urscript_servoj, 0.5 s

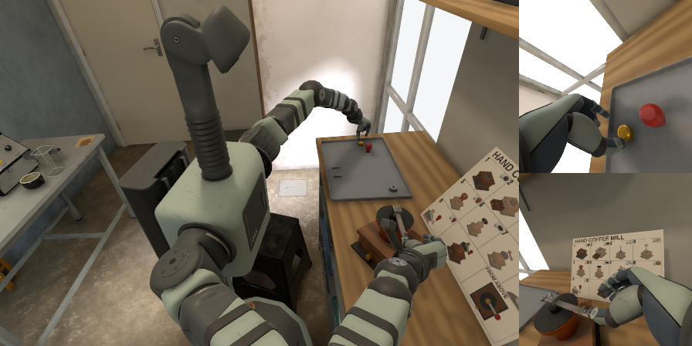R joints 107 37 65 116 9 14 -7, 485 61 217, -15 83 -53, 98 18 0, 30, tips 13 18 104, 18 61 105, 3 61 105, -10 61 102. L joints 124 65 -24 51 -3 -17 -15, 367 781 51, -1 0 -100, -60 -80 0, 27, tips 13 -12 104, 13 -67 105, 5 -37 62, -8 -34 56. Torso joints 727. Base. Camera 328 -438 780, -30 74 -61, 95 28 -12
servoj([1.8714, 0.6445, 1.1389, 2.0207, 0.1554, 0.2372, -0.1288]) # right
rq_move(161) # right
set_thumb([0.013, 0.018, 0.104]) # right
set_index([0.018, 0.061, 0.105]) # right
set_middle([0.003, 0.061, 0.105]) # right
set_ring([-0.010, 0.061, 0.102]) # right
servoj([2.1675, 1.1372, -0.4203, 0.8822, -0.0440, -0.3048, -0.2674]) # left
rq_move(170) # left
set_thumb([0.013, -0.012, 0.104]) # left
set_index([0.013, -0.067, 0.105]) # left
set_middle([0.005, -0.037, 0.062]) # left
set_ring([-0.008, -0.034, 0.056]) # left
set_torso([0.727])
set_base([0.000, 0.000, 0.0000])

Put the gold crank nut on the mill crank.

servoj([1.8601, 0.6204, 1.1386, 2.0156, 0.1502, 0.2571, -0.1295]) # right
rq_move(159) # right
set_ring([-0.010, 0.062, 0.102]) # right
servoj([2.1257, 1.1426, -0.3891, 0.8683, -0.0498, -0.3020, -0.2623]) # left
set_index([0.013, -0.066, 0.106]) # left
set_base([0.000, 0.000, -0.0002])
